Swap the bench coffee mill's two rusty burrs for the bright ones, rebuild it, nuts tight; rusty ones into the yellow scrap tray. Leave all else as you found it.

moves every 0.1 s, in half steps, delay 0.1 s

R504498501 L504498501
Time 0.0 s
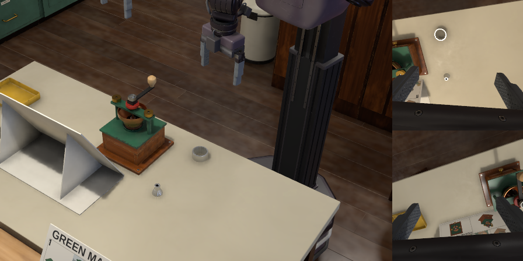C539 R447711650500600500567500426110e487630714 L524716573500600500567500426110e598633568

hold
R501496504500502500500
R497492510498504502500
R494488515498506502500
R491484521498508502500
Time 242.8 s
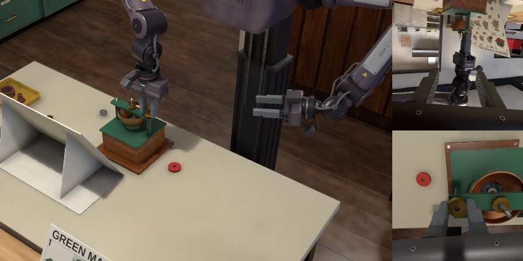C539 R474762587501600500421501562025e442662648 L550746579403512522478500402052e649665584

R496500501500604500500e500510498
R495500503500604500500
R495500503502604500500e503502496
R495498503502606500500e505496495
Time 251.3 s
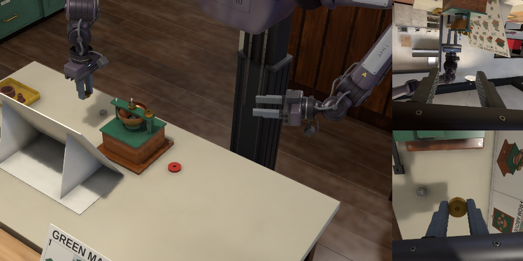C539 R427764613500600499452499412025e427663681 L549746579403512522478500402052e649665584

R598446464500434500500
R585468470500444500500
R562492477500458498500
R532510489500476498500
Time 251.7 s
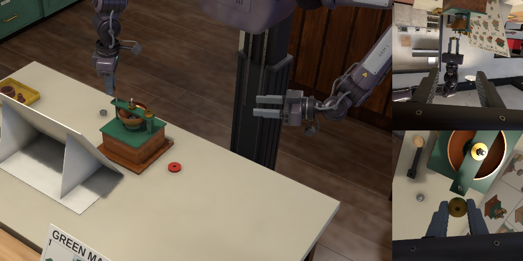C539 R447755606500600500496500400025e431655673 L550746579403512522478500402052e649665584

R508516499
R499512504
hold
hold
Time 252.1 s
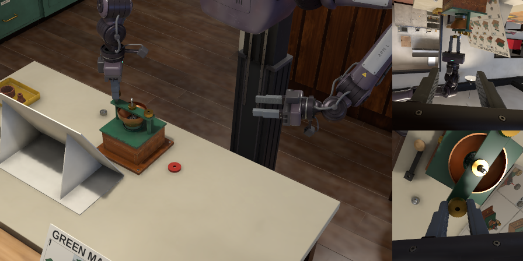C539 R449758605500600500503500400025e431656669 L549746579403512522478500402052e649665584

hold
hold
hold
R500500502
R500504502
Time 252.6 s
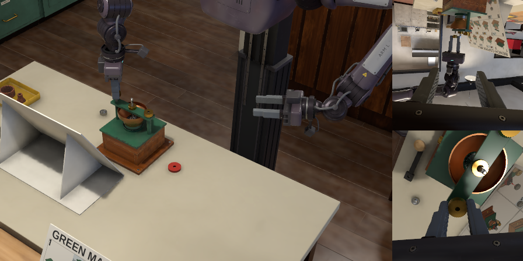C539 R449757605500600500503500400025e431656669 L550746579403512522478500402052e649665584

R500508502
R499510504
R501508504
R502508502
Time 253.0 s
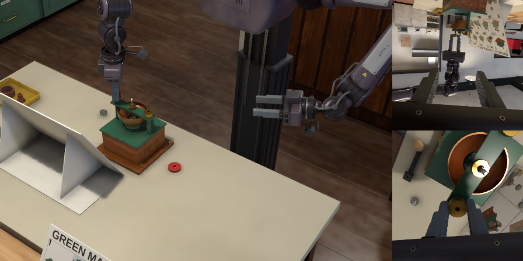C539 R449759605500600500503500400025e431657669 L550746579403512522478500402052e649665584

R500508502
R500504502
hold
hold
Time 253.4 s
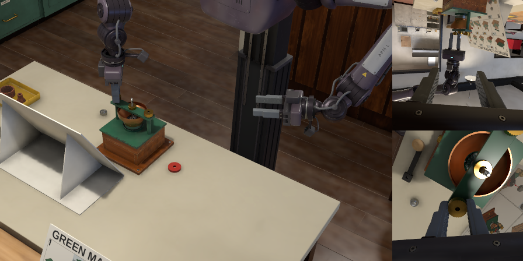C539 R449761605500600500503500400025e431658668 L550746579403512522478500402052e649665584

R500500500498548500500
R500500500498596500500
R500500500498612500500
R500500500498614500500
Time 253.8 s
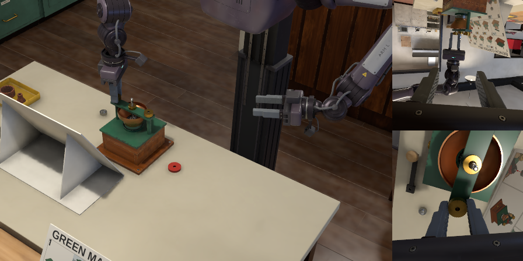C539 R449761605500600500468500405025e431660669 L550746579403512522478500402052e649665584

R500500500498616500500e495520503
R500500500500616500500
R500500500500614500500e500504498
R500500500498614502500
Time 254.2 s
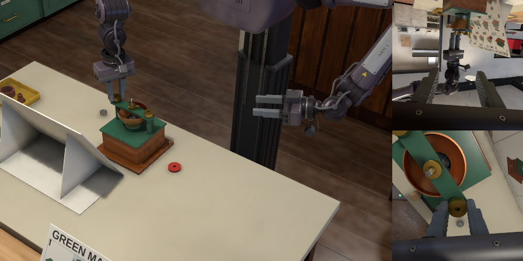C539 R449761605500600500407500463025e429665670 L550746579403512522478500402052e649665584

R500500500500614502500e500500498
R500500500500616500500e500496498
R500500500500616500500
R500500500500614500500e500500498
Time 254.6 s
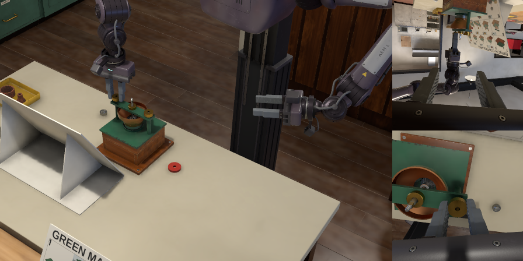C539 R449761605500600500411500546025e429665670 L550746579403512522478500402052e649665584

R500500500500614500500
R500500500500614500500e503494494
R500500500500614500500
R500500500500614500500e500504498
